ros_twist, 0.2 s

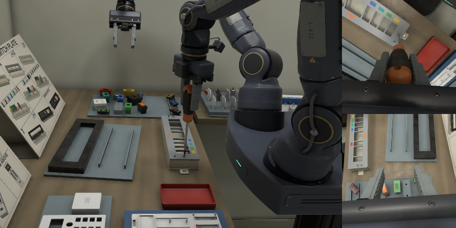R 499 -379 265, 1 67 -75, 100 -1 0, 49. L 320 7 199, 0 0 -100, -48 88 0, 33. Base. Camera 481 869 529, -12 -91 -38, -99 10 7

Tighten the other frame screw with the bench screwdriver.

right_twist: {linear: {x: 0.000, y: 0.000, z: 0.000}, angular: {x: 0.00, y: 0.00, z: 0.00}}
right_gripper: {position: 0.049}
left_twist: {linear: {x: -0.002, y: -0.002, z: 0.002}, angular: {x: 0.01, y: -0.02, z: 1.98}}
left_gripper: {position: 0.000}
cmd_vel: {linear: {x: 0.000, y: 0.000}, angular: {z: 0.00}}
